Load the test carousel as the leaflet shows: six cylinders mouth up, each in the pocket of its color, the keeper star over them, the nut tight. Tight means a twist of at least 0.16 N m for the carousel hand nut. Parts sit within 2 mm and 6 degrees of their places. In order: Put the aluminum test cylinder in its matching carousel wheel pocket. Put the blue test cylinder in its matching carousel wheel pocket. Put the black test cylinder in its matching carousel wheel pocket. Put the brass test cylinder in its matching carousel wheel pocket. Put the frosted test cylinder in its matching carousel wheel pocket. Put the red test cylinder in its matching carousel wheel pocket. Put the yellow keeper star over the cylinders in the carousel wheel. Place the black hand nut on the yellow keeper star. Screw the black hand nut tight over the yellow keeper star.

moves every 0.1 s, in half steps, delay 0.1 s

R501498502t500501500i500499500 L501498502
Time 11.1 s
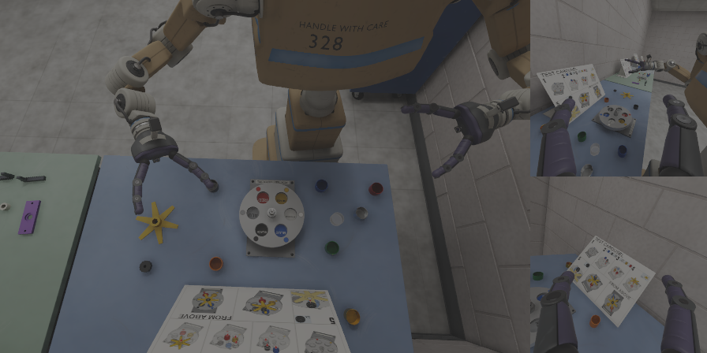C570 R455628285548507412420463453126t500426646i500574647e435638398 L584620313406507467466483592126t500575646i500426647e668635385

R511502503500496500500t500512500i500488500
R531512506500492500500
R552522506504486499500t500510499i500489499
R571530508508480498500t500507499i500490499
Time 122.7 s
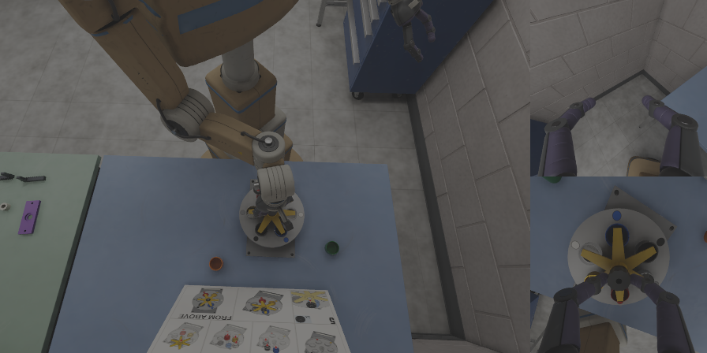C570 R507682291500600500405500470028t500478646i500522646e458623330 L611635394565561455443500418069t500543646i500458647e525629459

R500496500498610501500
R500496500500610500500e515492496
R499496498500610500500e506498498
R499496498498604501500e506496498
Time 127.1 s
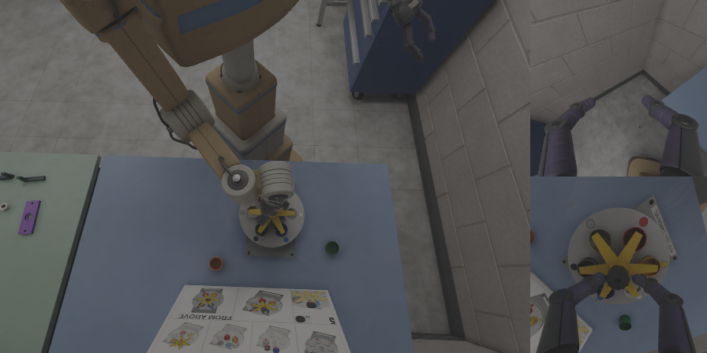C570 R507682290500600499550501586040t500471646i500528647e459622328 L611635394565561455443500418069t500543646i500458647e525629459

R498496501502388499500e505494490
R498496501500388500500e501498498
R499496502500394500500e501498496
R499498502500430500500
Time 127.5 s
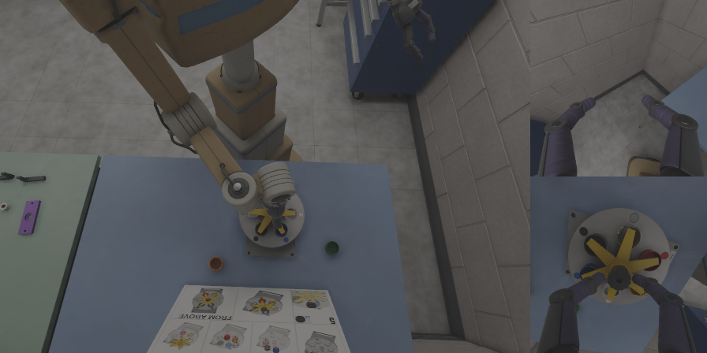C570 R507682290500600499460500591040t500471646i500528647e460620326 L611635394565561455443499418069t500543646i500458647e525629459

hold
R496498501
R496496501500500500500
hold
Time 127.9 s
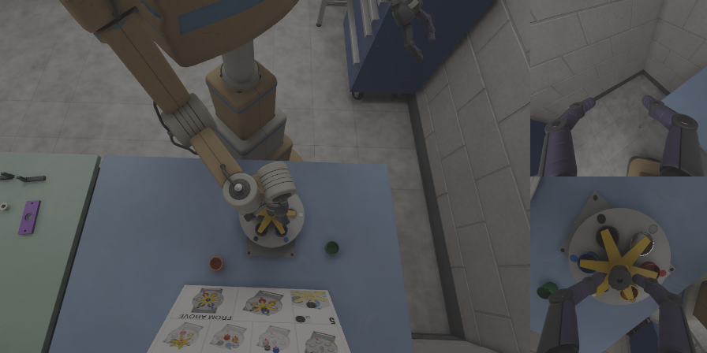C570 R507682290500600499441500581040t500471646i500528647e460620325 L611635394565561455443500418069t500543646i500458647e525629459

Rt500505500i500495500
hold
Rt500505500i500495500
Rt500505500i500498500
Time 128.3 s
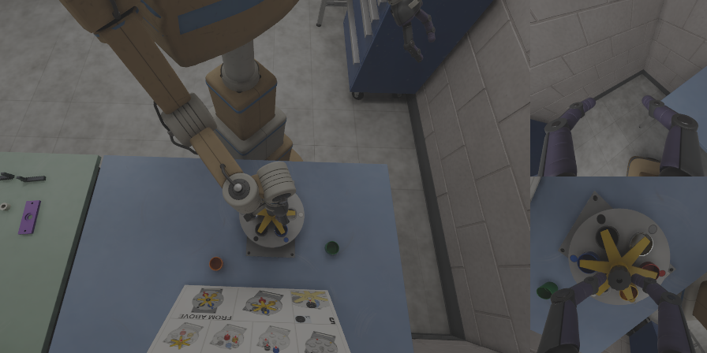C570 R507682290500600499441500581034t500475646i500525647e460620325 L611635394565561455443500418069t500543646i500458647e525629459

Rt500505500i500500499
Rt500502499i500494498
Rt500506497i500486496
Rt500511495i500479493
R498498501500506500500t500513496i500479493
R498496501500542500500
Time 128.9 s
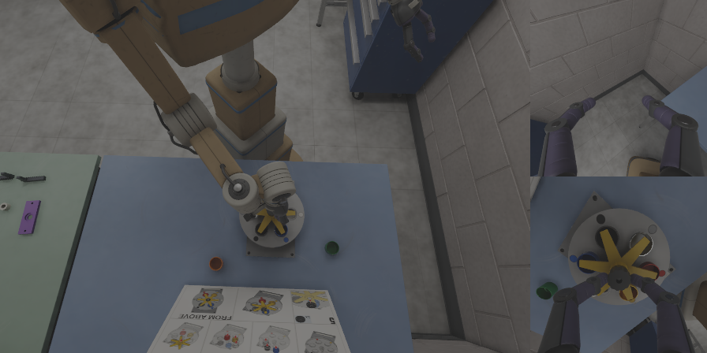C570 R507682290500600500443500582028t500478645i500523646e460620325 L611635394565561455443499418069t500543646i500458647e525629459

R498496501500584500500
R498498501500608500500
R499498502498610501500
R499496502498610501500
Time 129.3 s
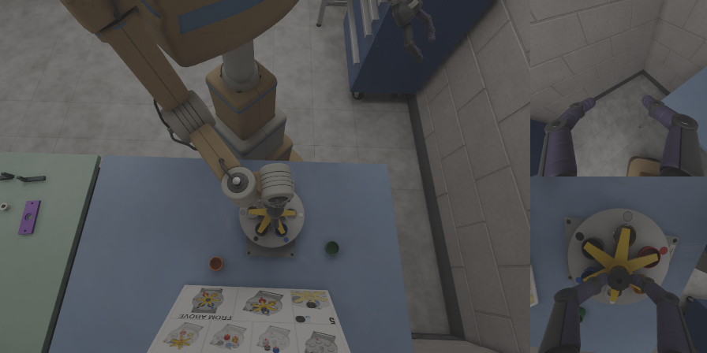C570 R507682290499600500502500600028t500478646i500522646e459622328 L611635394565561455443500418069t500543646i500458647e525629459

R499498502498608499500
R499498502498608499500
R499496502498612499500
R501498502500610500500
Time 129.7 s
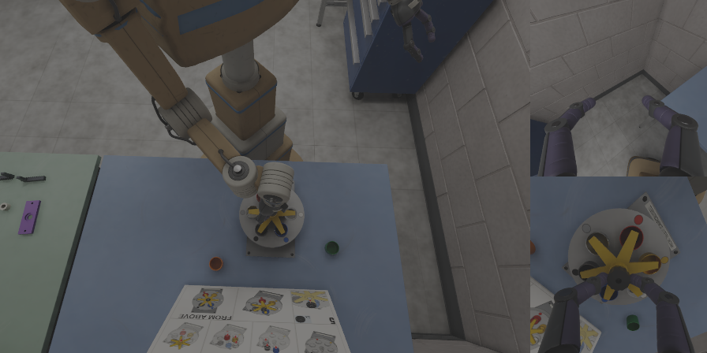C570 R507682290499600500575501566028t500478646i500522646e456624332 L611635394565561455443500418069t500543646i500458647e525629459

R501498502500608500500
R499498502498610499500t500513495i500483494
R501498502498610499500
R501498502499612498500
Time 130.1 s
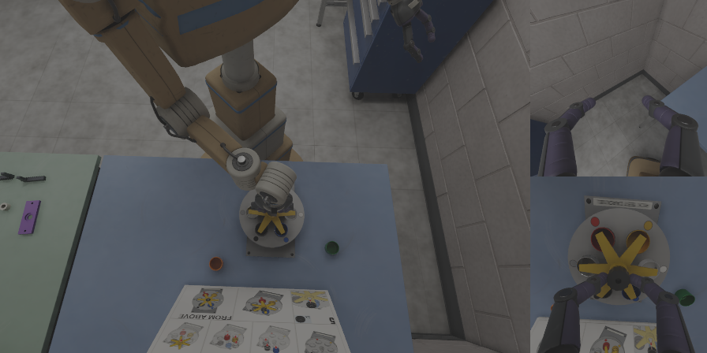C570 R507682290499600500597501477028t500477646i500521646e454625333 L611635394565561455443500418069t500543646i500458647e525629459

R501496502500608500500
R501496502498608501500
R501498502498610501500
R501498502498612499500
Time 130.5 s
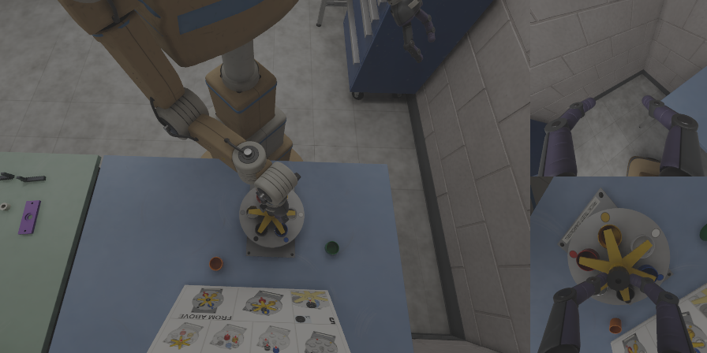C570 R506682290499600500558500418028t500477646i500521646e454625333 L611635394565561455443500418069t500543646i500458647e525629459

R502496501498610499500
R502496501498612501500
R502496499498608501500
R502496499498610499500
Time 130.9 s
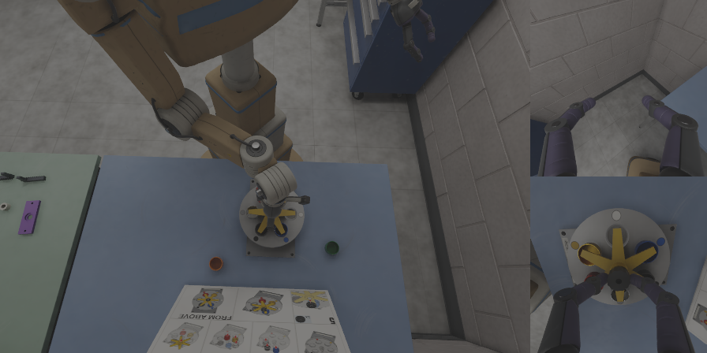C570 R506682290499600500478500403028t500478646i500522646e455624332 L611635394565561455443500418069t500543646i500458647e525629459

R502496499498610499500
R502496499500612500500
R502496499500608500500
R502496499498610501500
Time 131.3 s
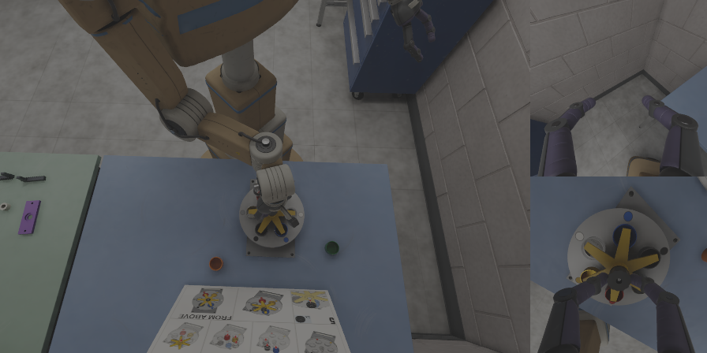C570 R506682291500600500413500451028t500478645i500522646e457623331 L611635394565561455443500418069t500543646i500458647e525629459

R499496498498610501500
R499496498498610501500
R499496498498610501500e515492496
R499496498500612500500e506496498
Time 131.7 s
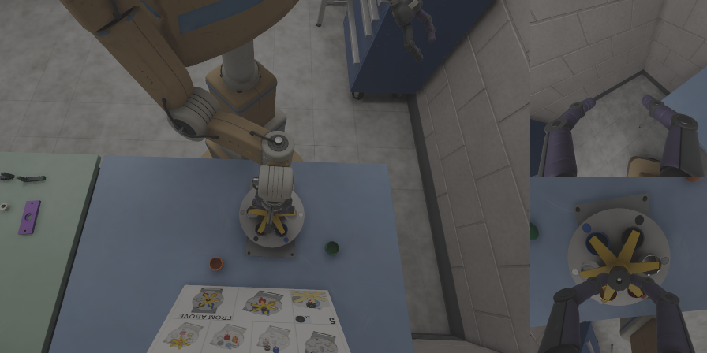C570 R507682291500600499409500541028t500478645i500523646e463621329 L611635394565561455443499418069t500543646i500458647e525629459

R498496499500608500500e504498499
R498496501500570500500
R498496501500526500500
hold
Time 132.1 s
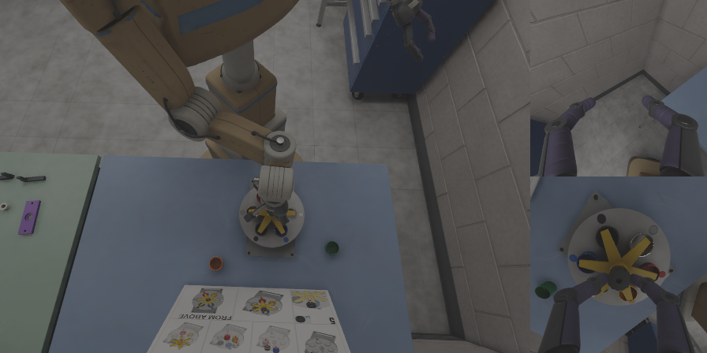C570 R507682290500600500442500581028t500478645i500522646e463620329 L611635394565561455443499418069t500543646i500458647e525629459

hold
Rt500507498i500489497
Rt500501500i500499500
Rt500498500i500502500
R498498501t500496500i500504500
Rt500496500i500504500
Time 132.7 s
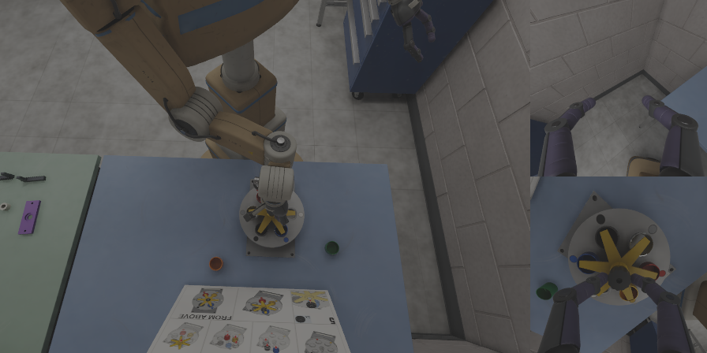C570 R507682290500600500442500581032t500476646i500525647e463620329 L611635394565561455443499418069t500543646i500458647e525629459

Rt500497500
Rt500498500
Rt500498500
R498496501500478500500
R498496501500436500500
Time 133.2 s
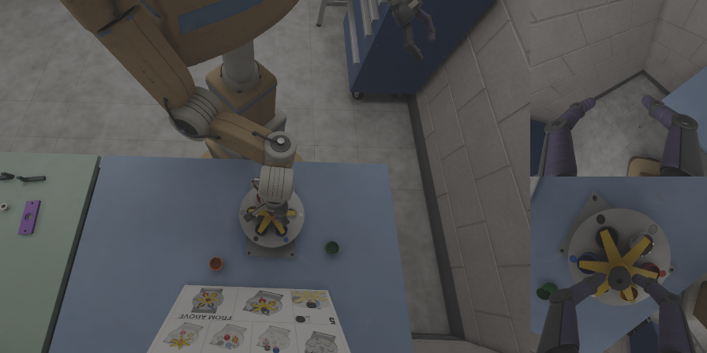C570 R507682290500600500440500580039t500472646i500528647e463620329 L611635394565561455443499418069t500543646i500458647e525629459

R496498501500402500500
R496498501500388500500
R498498501500388500500
R498496501500392500500
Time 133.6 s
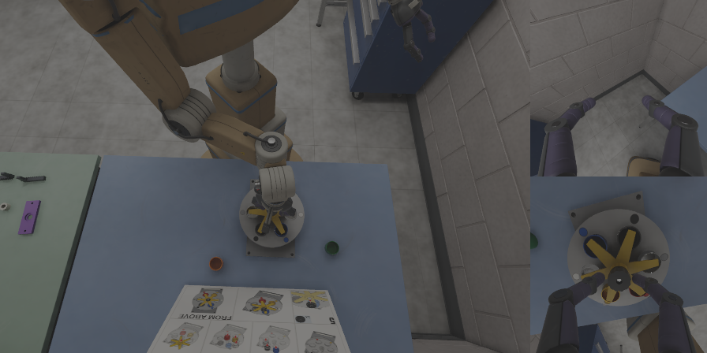C570 R507682290499600500402499520040t500471646i500528647e459622330 L611635394565561455443499418069t500543646i500458647e525629459

R498496501502390499500
R498498501501390498500
R499498502501390498500
R499498502500390500500
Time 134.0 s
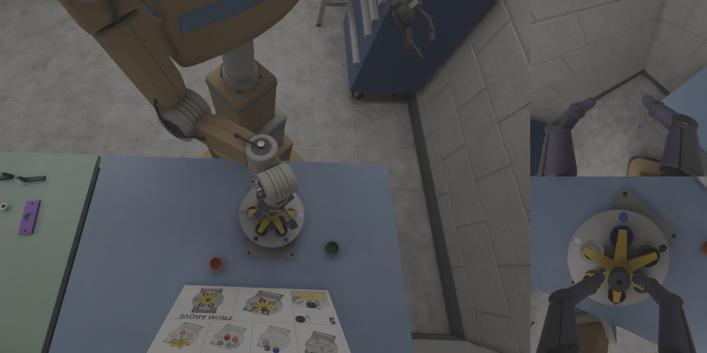C570 R507682290499600500420499440040t500471646i500528647e456624331 L611635394565561455443499418069t500543646i500458647e525629459

R498498501500392500500
R496498501502392499500
R498496501502390499500
R498496501502390499500
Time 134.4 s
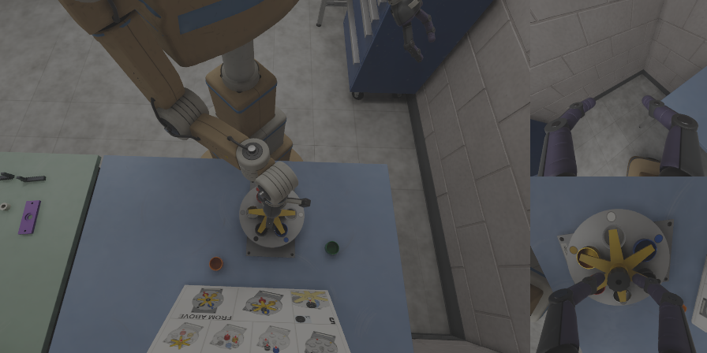C570 R507682290499600500490499401040t500471646i500528647e454625333 L611635394565561455443499418069t500543646i500458647e525629459

R498498501502390499500
R499498502502392499500
R499498502500390500500
R498498501500390500500
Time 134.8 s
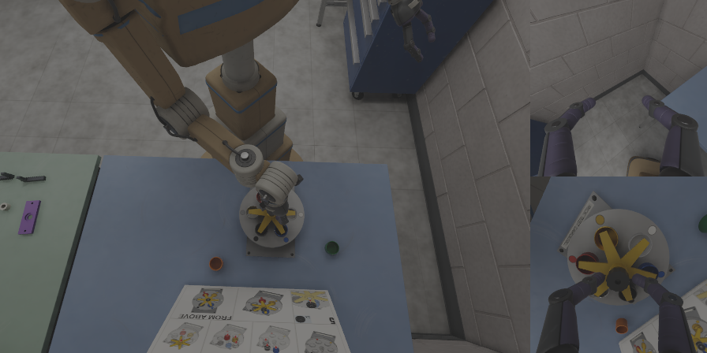C570 R507682290499600500567500426040t500471646i500528647e454625333 L611635394565561455443500418069t500543646i500458647e525629459

R498498501502390499500
R498496501502390499500
R500496500500390500500
R500498500500390500500e516488483
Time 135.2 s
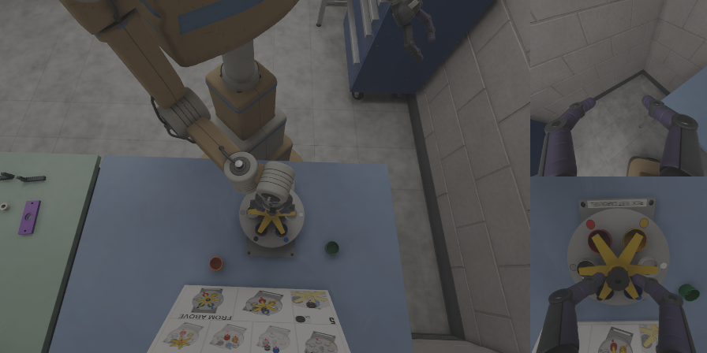C570 R507682290500600499600500500040t500471646i500528647e455625333 L611635394565561455443500418069t500543646i500458647e525629459

R499498502502390501500
R499496502502392501500
R498498501500390500500
R498496501500390500500
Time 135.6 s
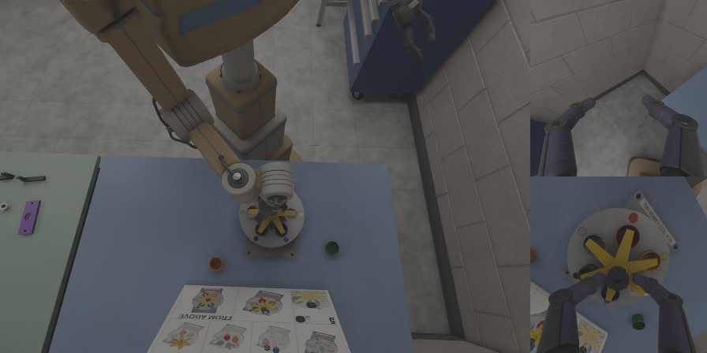C570 R507682290500600499559501581040t500471646i500528647e458622329 L611635394565561455443500418069t500543646i500458647e525629459

R496498501502388501500
R498496501502388501500e510490483
R498496501500390500500e503498497
R499498502500392500500e500500500
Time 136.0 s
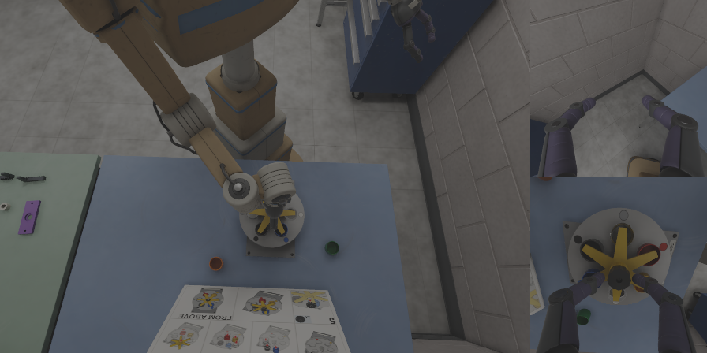C570 R507682290500600500489500599040t500471646i500528647e460620325 L611635394565561455443500418069t500543646i500458647e525629459

R497498503501412502500e501498498
R498496501500452500500
R498496501
hold
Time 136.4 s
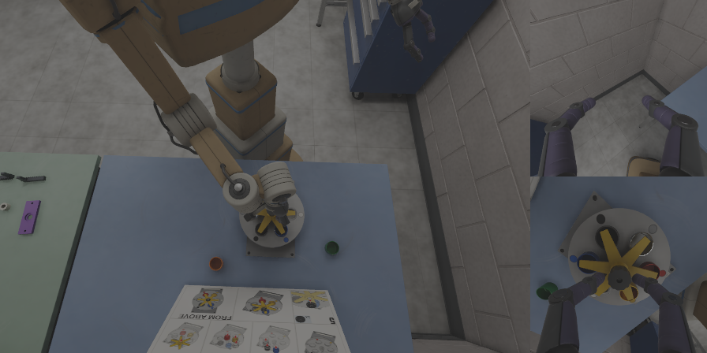C570 R507682290500600499441500581040t500471646i500528647e460620325 L611635394565561455443499418069t500543646i500458647e525629459

hold
Rt500504500i500495500
hold
Rt500504500i500495500
Rt500504500i500494500
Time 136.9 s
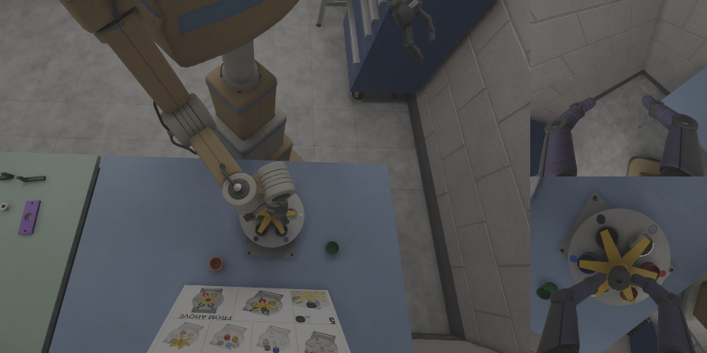C570 R507682290500600499441500581034t500474646i500525647e460620326 L611635394565561455443500418069t500543646i500458647e525629459

Rt500504500i500500499
Rt500501500
Rt500506498i500488496
Rt500513495i500477492
Rt500519492i500469487
Rt500518493i500470488
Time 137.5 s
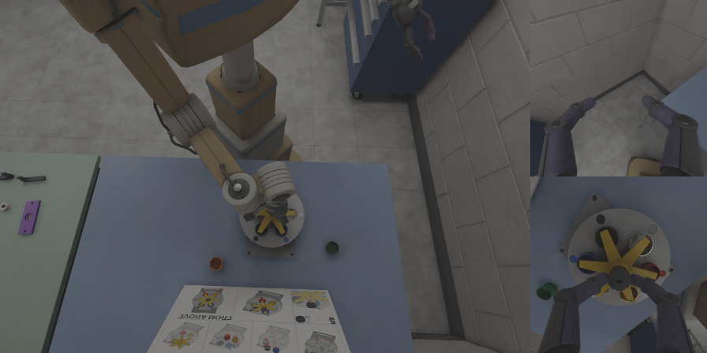C570 R507682290500600500442500581028t500478645i500522646e460620326 L611635394565561455443500418069t500543646i500458647e525629459

R498496501500520500500i500471488
R498496501500564500500
R500496500500598500500
R498498501498608501500
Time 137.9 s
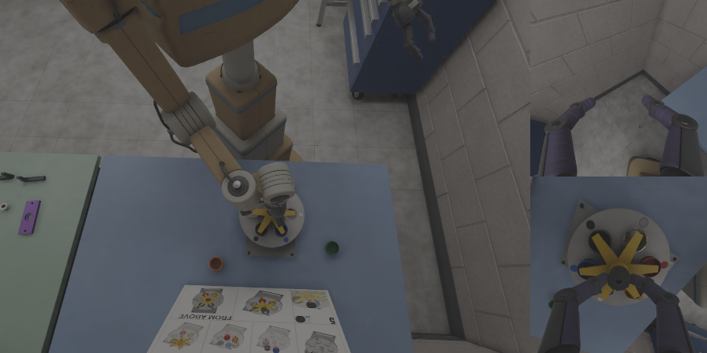C570 R507682290499600500480500598027t500478645i500522646e459622328 L611635394565561455443500418069t500543646i500458647e525629459

R498498501498608501500
R499496502498610499500
R499496502498610499500
R499498502499608498500
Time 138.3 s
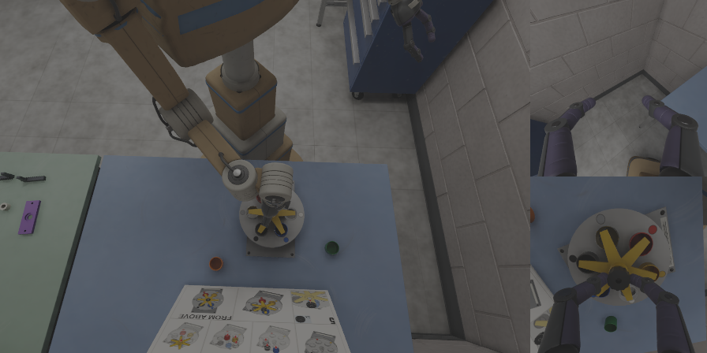C570 R507682290499600500549501587027t500478645i500521646e457623331 L611635394565561455443500418069t500543646i500458647e525629459

R499498502499610498500
R501496502498610501500
R501496502498608501500
R501498502499608498500
